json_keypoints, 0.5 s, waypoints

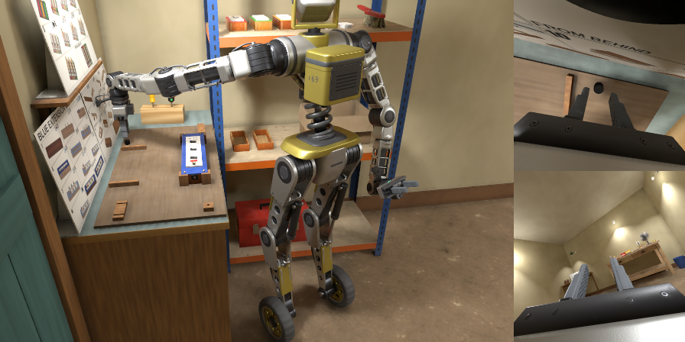R -292 -202 780, -84 22 49, 12 97 -22, 40. L 502 546 901, 0 0 -100, 90 -43 0, 37. Base. Camera -1000 944 1504, 73 -50 -47, -57 -82 -1
{"right": {"points": [-190.8, -227.8, 721.5, -295.6, -230.7, 787.2, -288.4, -172.5, 773.7]}, "left": {"points": [501.8, 546.2, 1021.2, 527.5, 533.6, 901.3, 476.2, 558.2, 901.2]}, "base": [0.0, 0.0, 0.000]}

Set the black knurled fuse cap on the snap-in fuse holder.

{"left": {"points": [499.9, 546.1, 990.9, 525.9, 533.8, 871.0, 474.6, 558.3, 870.8]}, "base": [-0.2, 0.0, 0.000]}
